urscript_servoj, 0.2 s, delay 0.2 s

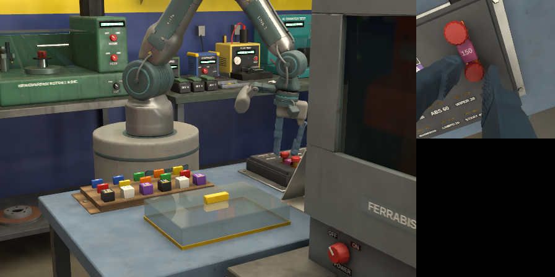R joints -35 26 119 -3 41 -106, 396 244 81, -6 -8 -99, -60 -79 10, 31. Torso joints 222. Base. Camera 1660 -702 499, -85 48 -24, 49 87 0
servoj([-0.6053, 0.4515, 2.0736, -0.0474, 0.7135, -1.8525])
rq_move(169)
set_torso([0.222])
set_base([0.000, 0.000, 0.0000])

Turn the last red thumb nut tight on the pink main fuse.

servoj([-0.6234, 0.4503, 2.1000, -0.1697, 0.6327, -2.6267])
set_base([0.000, 0.000, 0.0004])
